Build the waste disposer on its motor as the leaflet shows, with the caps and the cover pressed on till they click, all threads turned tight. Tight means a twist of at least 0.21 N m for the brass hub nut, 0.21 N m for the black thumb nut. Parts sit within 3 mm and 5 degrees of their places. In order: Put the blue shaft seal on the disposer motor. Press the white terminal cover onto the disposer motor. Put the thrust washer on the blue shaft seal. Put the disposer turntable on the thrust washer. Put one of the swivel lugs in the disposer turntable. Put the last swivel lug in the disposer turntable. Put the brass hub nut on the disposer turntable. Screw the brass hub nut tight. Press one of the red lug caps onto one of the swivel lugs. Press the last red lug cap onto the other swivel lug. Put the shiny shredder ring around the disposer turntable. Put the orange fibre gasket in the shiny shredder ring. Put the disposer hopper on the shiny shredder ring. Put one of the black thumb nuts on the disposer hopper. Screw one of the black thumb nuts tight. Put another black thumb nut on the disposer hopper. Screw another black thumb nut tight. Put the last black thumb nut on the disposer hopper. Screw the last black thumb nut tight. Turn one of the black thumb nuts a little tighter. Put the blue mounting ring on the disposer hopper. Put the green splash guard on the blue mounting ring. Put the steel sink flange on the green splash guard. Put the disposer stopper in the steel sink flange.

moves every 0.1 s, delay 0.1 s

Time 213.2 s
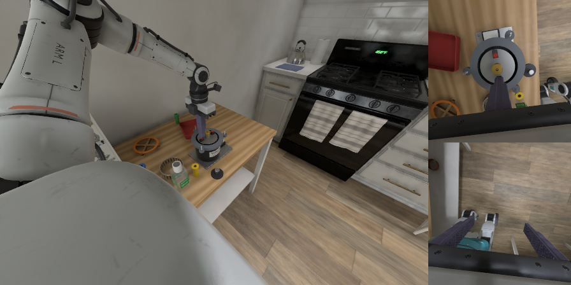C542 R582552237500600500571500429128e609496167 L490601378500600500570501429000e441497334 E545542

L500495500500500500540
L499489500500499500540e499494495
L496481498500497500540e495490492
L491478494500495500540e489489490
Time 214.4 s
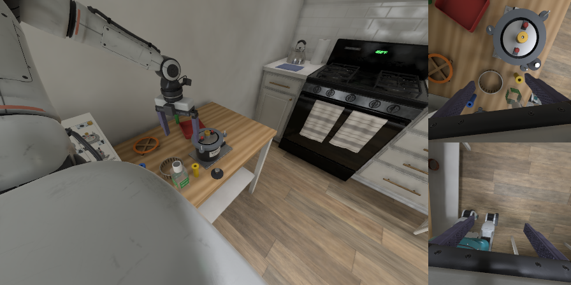C542 R582552237500600500571500429128e609496167 L468594365501600501595500469128e424487320 E545542

L471504484499482500500
L473508485500483500500e488496485
L480520489500488501500e488507497
L489534494500493501500
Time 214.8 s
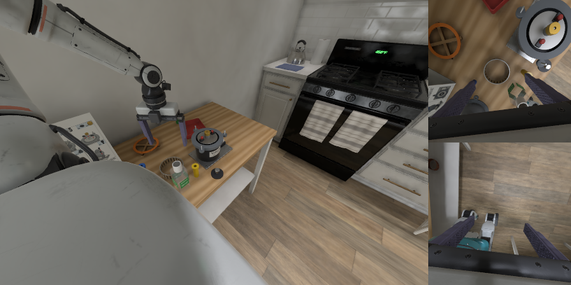C542 R582552237500600500571500429128e609496167 L456597359501600501600499495128e419484313 E545542

L495546498
L498549500500499500500
L500540500
L501526500500500500500e506514515
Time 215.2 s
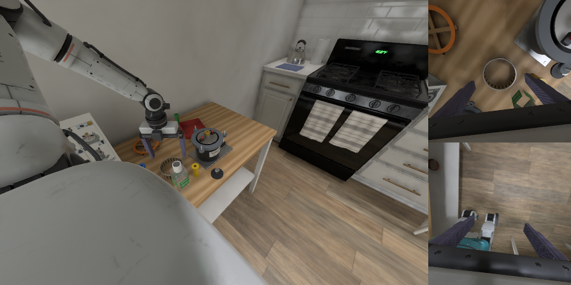C542 R582552237500600500571500429128e609496167 L454617358500600500600500500128e418492321 E545542

L500513500e505507508
Le502501502
hold
hold
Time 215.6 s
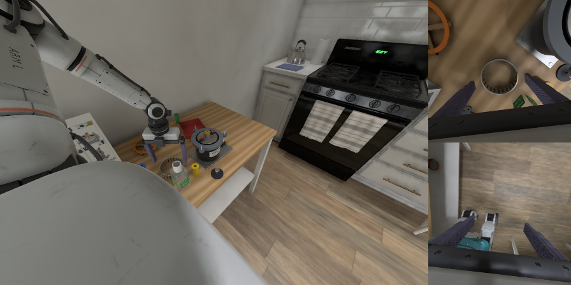C542 R582552237500600500571500429128e609496167 L454622358500600500600500500128e420496325 E545542

L500503500
L500508500
L500514499
L500518499
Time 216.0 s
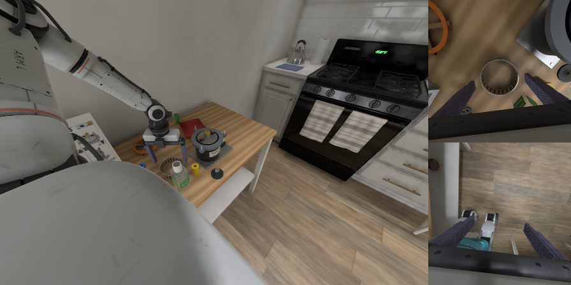C542 R582552237500600500571500429128e609496167 L454624358500600500600500500128e420497326 E545542

L500518500
L500515500
L500509500
L501505500
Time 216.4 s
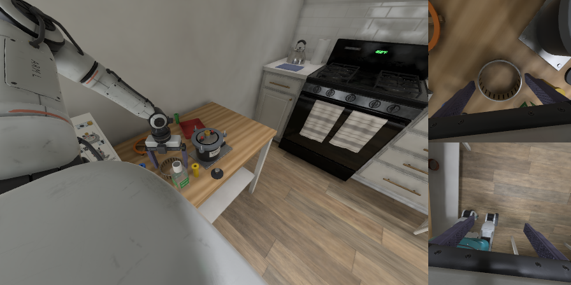C542 R582552237500600500571500429128e609496167 L454632357500600500600500500128e420503329 E545542

hold
hold
hold
L500500500500500500460
L500500500500500500460
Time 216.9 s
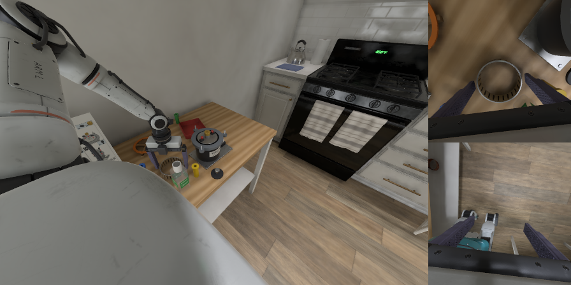C542 R582552237500600500571500429128e609496167 L454632358500600500600500500128e421504330 E545542

L499500500500500500460
L499500500500500500460
L500500500500500500490
L500500500500500500490
L500497500500500500490
L500492500
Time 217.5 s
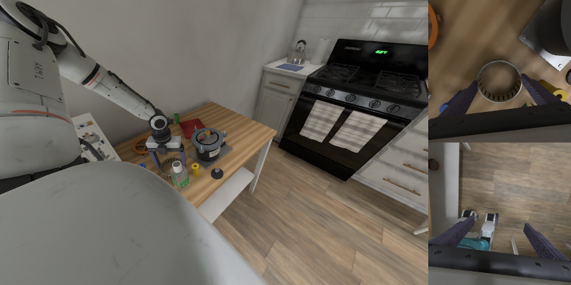C542 R582552237500600500571500429128e609496167 L454632358500600500600500500110e421504330 E545542

L500480500
L501466500e499475484
L500454500e498470478
L500447500e494470473
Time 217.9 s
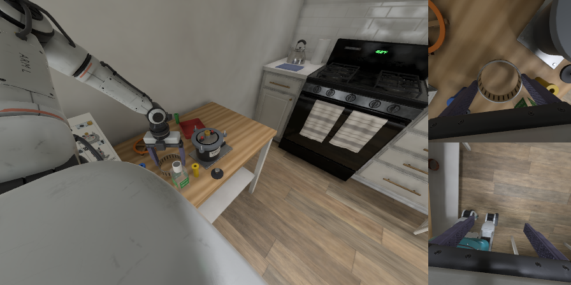C542 R582552237500600500571500429128e609496167 L454624357500600500600500500110e420497325 E545542

L500445500e492473470
L500446500e493477470
L506452504
L517461510
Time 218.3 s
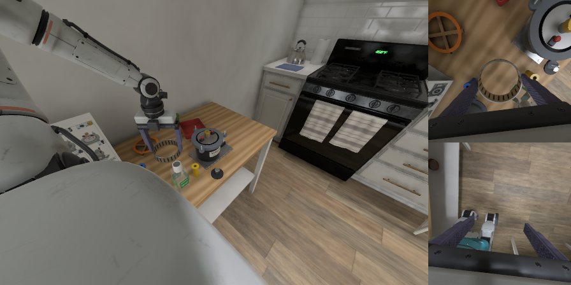C542 R582552237500600500571500429128e609496167 L454600357500600500600500499110e417485313 E545542

L529474518e504507512
L539485525
L544491529
L546492529
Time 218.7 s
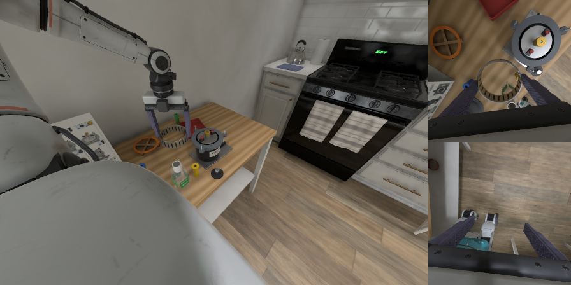C542 R582552237500600500571500429128e609496167 L466588365499600500600501499110e420486316 E545542

L547492529
L546491529
L541498526e535511521
L533510520e526518520
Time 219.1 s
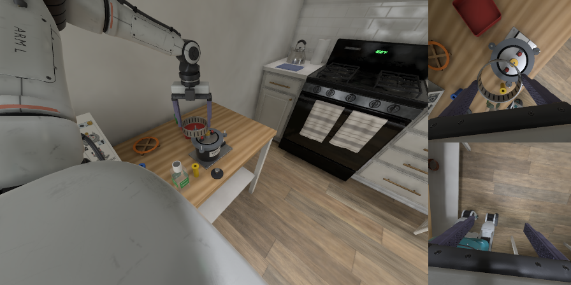C542 R582552237500600500571500429128e609496167 L486585377499600499600501500110e437490328 E545542

L521522514e516519516
L509529507
L502527502
L499517500
